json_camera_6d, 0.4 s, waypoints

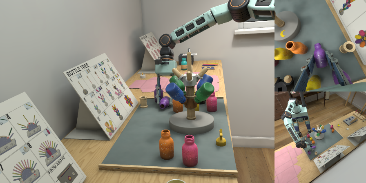R 129 41 1310, -6 99 -13, -95 -1 32, 43. Base. Camera 458, -8 -96 -28
{"arm": {"position": [0.129, 0.041, 1.310], "rotation": [-0.313, -0.144, -0.939, -0.948, -0.011, 0.318], "gripper": 0.043}, "base": [0.000, 0.000, 0.000]}

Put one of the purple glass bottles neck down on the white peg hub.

{"arm": {"position": [0.154, -0.073, 1.236], "rotation": [-0.347, 0.164, -0.923, -0.931, 0.056, 0.360], "gripper": 0.033}, "base": [0.000, 0.000, 0.000]}
